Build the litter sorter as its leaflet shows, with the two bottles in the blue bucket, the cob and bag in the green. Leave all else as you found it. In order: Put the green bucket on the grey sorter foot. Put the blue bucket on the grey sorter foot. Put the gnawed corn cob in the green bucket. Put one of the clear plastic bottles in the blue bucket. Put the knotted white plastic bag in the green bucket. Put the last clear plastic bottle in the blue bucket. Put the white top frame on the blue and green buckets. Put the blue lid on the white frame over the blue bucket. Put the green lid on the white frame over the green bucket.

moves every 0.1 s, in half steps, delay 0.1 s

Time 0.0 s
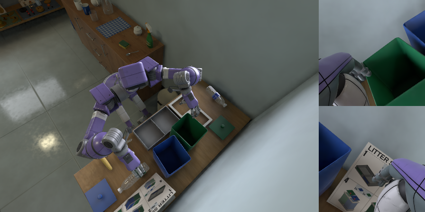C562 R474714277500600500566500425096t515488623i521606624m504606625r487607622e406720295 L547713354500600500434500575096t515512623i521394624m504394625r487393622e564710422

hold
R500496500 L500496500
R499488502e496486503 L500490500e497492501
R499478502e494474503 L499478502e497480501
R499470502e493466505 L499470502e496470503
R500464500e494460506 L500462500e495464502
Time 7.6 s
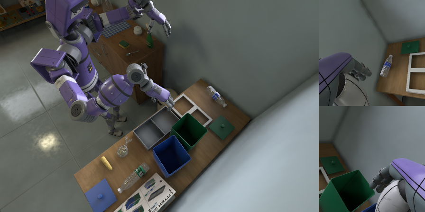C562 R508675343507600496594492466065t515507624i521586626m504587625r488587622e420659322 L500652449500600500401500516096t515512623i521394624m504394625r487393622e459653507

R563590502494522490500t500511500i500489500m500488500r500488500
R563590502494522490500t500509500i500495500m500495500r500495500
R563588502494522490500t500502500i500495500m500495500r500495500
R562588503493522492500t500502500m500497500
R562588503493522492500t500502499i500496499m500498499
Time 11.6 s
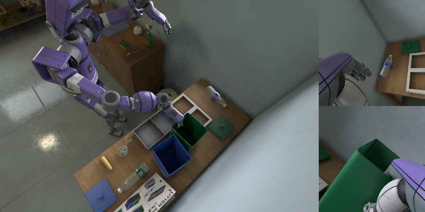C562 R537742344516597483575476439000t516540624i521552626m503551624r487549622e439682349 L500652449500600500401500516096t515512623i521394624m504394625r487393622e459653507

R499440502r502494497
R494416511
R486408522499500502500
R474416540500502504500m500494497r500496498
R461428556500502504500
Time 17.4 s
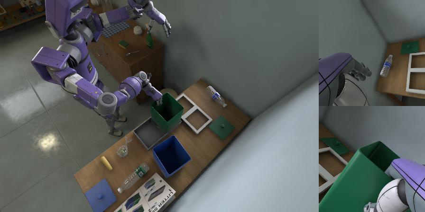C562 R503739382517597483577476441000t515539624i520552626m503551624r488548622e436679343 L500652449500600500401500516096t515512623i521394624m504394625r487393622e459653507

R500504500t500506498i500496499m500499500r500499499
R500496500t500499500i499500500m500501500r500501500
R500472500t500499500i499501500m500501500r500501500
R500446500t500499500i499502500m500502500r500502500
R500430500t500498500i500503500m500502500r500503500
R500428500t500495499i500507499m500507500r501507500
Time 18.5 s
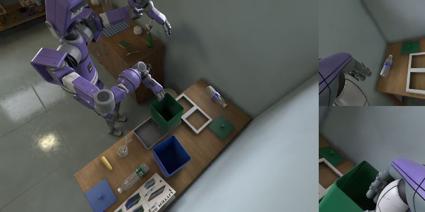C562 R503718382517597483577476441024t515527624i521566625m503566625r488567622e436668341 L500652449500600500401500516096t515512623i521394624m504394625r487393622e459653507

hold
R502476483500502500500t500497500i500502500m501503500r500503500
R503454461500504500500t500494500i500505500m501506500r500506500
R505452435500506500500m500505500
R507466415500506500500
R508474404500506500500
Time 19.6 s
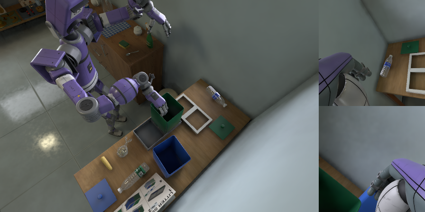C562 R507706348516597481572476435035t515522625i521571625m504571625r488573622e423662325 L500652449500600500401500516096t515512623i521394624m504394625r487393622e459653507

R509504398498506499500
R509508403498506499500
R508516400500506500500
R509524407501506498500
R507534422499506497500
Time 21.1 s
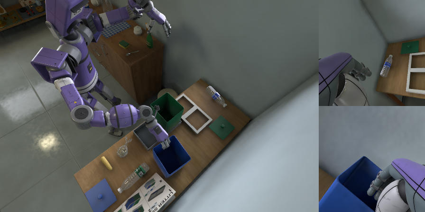C562 R511726309514597479565475428035t515522625i521571625m504571625r488573622e415669319 L500652449500600500401500516096t515512623i521394624m504394625r487393622e459653507

R500566500m500495500r500495500
R500556500i500496500m500496500r500495500
R500544500t500506499m500499500r500497500
R500526500t500501500m500499500
Rt500499500
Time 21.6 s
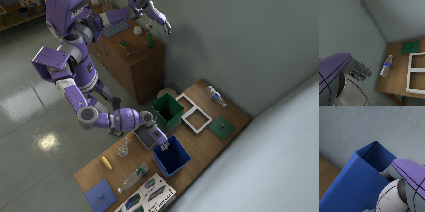C562 R511741309514597479565475428020t515531624i521565625m504566625r488565622e417676322 L500652449500600500401500516096t515512623i521394624m504394625r487393622e459653507

hold
Rt500503500i500498500m500497500r500497500
Rt500505500i500495500m500495500r500495500
Rt500505500m500495500r500495500
Rt500505500i500495500m500495500r500495500
Rt500505500i500495500m500495500r500495500
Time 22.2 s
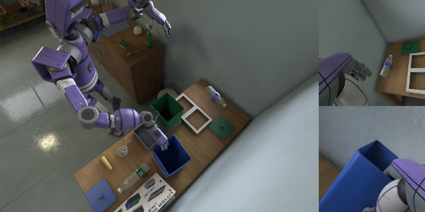C562 R511742309514597479565475428013t515533625i521561625m504561625r488561622e417677322 L500652449500600500401500516096t515512623i521394624m504394625r487393622e459653507

Rt500505500i500495500m500495500r500495500
Rt500501500i500495500m500495500r500495500
Ri500495500m500495500r500495500
Rt500502499i500497500m500499500r500495500
Rt501515495i500494497m500498498
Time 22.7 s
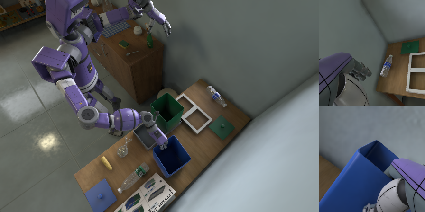C562 R511742309514597479565475428002t515537625i521555626m504553626r488553622e417677322 L500652449500600500401500516096t515512623i521394624m504394625r487393622e459653507

Rt503526489i499488494m501495496
Rt504533484i499484492m501492496r501495497
Rt503530485r501494497
Ri499483492m500492496
hold
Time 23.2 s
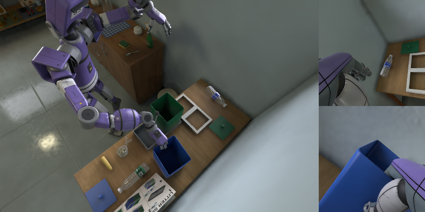C562 R511742309514597479565475428000t516541624i521554625m504552625r488550622e417677322 L500652449500600500401500516096t515512623i521394624m504394625r487393622e459653507

hold
R500496500
hold
hold
hold
R500470500
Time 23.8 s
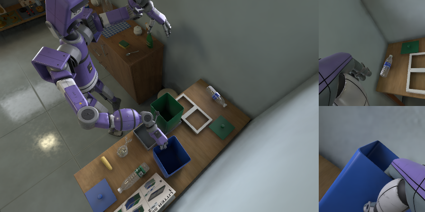C562 R511741309514597480565476428000t516541624i522554625m504552624r488550622e417677322 L500652449500600500401500516096t515512623i521394624m504394625r487393622e459653507

R496440503
R481426519501496498500
R460432540503494499500
R447446558503492499500
R437462566504492502500
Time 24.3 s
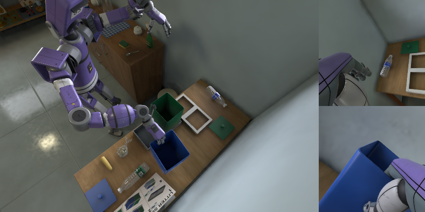C562 R505727314515597481567476429000t516541624i522554625m504552624r488550622e412671317 L500652449500600500401500516096t515512623i521394624m504394625r487393622e459653507

R433478571504492502500
R432482573504492502500e466486482
R428488575504492502500e471488487
R428490575504492502500
R431492574503494499500
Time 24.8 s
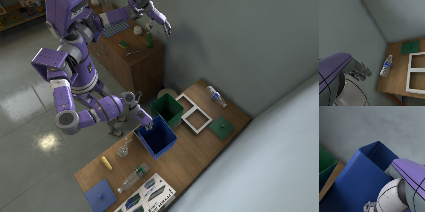C562 R487721333515598486572479434000t516541624i522554625m504552624r488550622e402667312 L500652449500600500401500516096t515512623i521394624m504394625r487393622e459654507

R432496573504494502500
R437496566504492502500
R448494556
R469496533502496501500
R489498512
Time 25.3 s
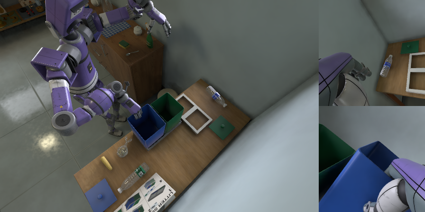C562 R471720349515598489576481437000t516541624i522554625m504551624r488549622e398667310 L500652449500600500401500516096t515512623i521394624m504394625r487393622e459653507

hold
hold
R500498500498500499500
hold
R507504504
R521514511500498500500t501529485i498482491r501495497
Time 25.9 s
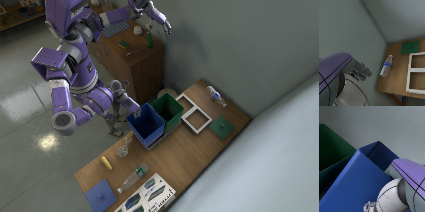C562 R470720350515598490576482438000t516541624i522554625m504551624r488549622e398668310 L500652449500600500401500516096t515512623i521394624m504394625r487393622e459653507

R523520512
R514524508501498498500
R504524502
R499520497t502528486r500497499
R498514490
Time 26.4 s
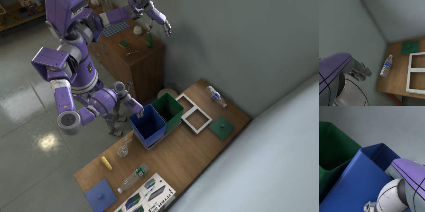C562 R474725352515598491577483439000t516541624i519554625m504551624r488548621e402670312 L500652449500600500401500516096t515512623i521394624m504394625r487393622e459653507

R498508483498500499500
R497506485
R496510498496500498500
R498510504
R500504504498500499500
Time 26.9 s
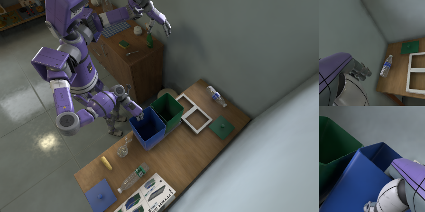C562 R474728349516598489577481439000t516541624i519554625m504551624r488548621e400671311 L500652449500600500401500516096t515512623i521394624m504394625r487393622e459653507

hold
hold
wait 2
R500500500t501528486m501494497
R500502500
hold
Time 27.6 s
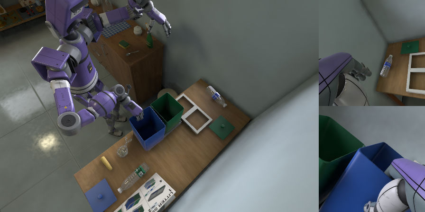C562 R474729350516598489577480439000t516541624i519554625m504551624r488548621e401671312 L500652449500600500401500516096t515512623i521394624m504394625r487393622e459653507

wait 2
R499502502
R498506504497500501500
R496508507
R494512506497500501500
R494516506497500501500t500527486i501480490
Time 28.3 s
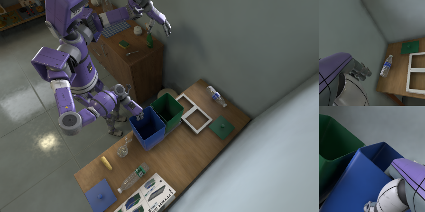C562 R473730351516598487577480439000t516541624i519554625m504551624r488548621e402672312 L500652449500600500401500516096t515512623i521394624m504394625r487393622e459653507

R495518504497500501500
R499498497500500500500
hold
hold
hold
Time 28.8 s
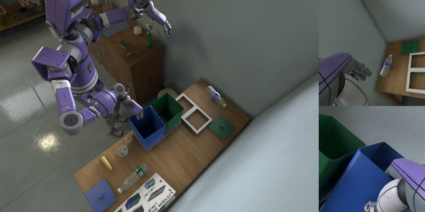C562 R473730351516598486577479440000t515542623i518555625m504552624r488548621e402673313 L500652449500600500401500516096t515512623i521394624m504394625r487393622e459654507

hold
hold
R500492504498500499500
R499484511
R499478515496500500500t500526488i501479490
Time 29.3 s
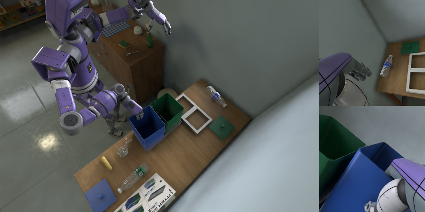C562 R473730351516598486577478440000t515542623i518555625m504552624r488548621e403672313 L500652449500600500401500516096t515512623i521394624m504394625r487393622e459653507

R499476515494500499500
R497476505498500499500
R494474494502500501500t500528486i498482491r501495498
R487472482506500501500
R486476475511500501500i497484492r501493497
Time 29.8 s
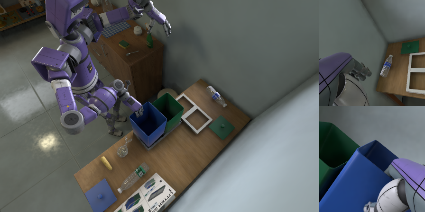C562 R472724353516598485577478440000t515540624i523553625m504552625r487550622e404671313 L500652449500600500401500516096t515512623i521394624m504394625r487393622e459653507

R492484482
hold
Rr502494497
hold
R500498500498502499500
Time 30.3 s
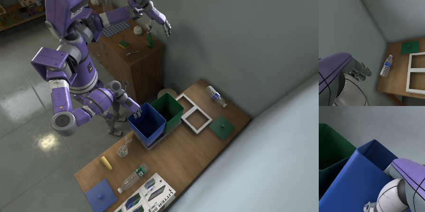C562 R470721350515598490577482439000t516540624i525553625m504552625r487550622e398668310 L500652449500600500401500516096t515512623i521394624m504394625r487393622e459653507

R505502503499510497500i495484492r501492496
R512506507499516497500
R518512509499512497500
R518516509501504498500
R510522507
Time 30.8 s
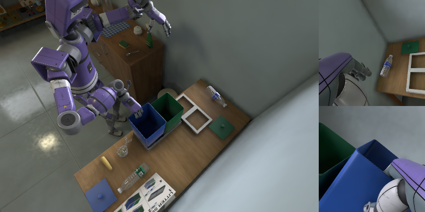C562 R473722351515598489572481433000t516540624i525553625m504552625r487550622e403670312 L500652449500600500401500516096t515512623i521394624m504394625r487393622e459653507

R503522504
R498518495i495483491
R499510488
R497506485
R497504485498500499500
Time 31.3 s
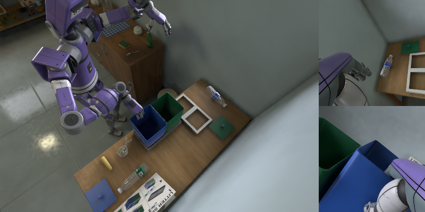C562 R474727351515598490572482433000t515540624i522553625m504552625r487550622e404672313 L500652449500600500401500516096t515512623i521394624m504394625r487393622e459653507

R497508494496500498500t501528487r502492495
R498510504494502499500
hold
hold
R498500499
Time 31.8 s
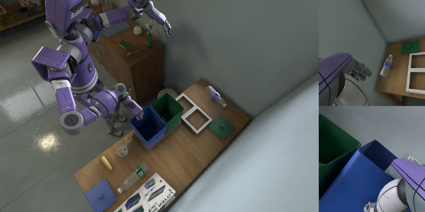C562 R474729350516598488572480433000t515540624i521553624m504552625r488551622e403673313 L500652449500600500401500516096t515512623i521394624m504394625r487393622e459653507

hold
hold
R499504502496500498500
R498508504494500499500
R497508505494500499500
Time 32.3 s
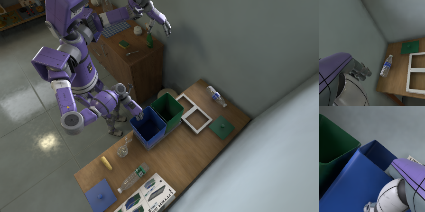C562 R473730350516598488572480433000t515540624i521553624m504552625r488551622e403673313 L500652449500600500401500516096t515512623i521394624m504394625r487393622e459653507

R495508504494500499500
R495510504494500499500
R497510505494500499500
R499510506494500499500
R499508506
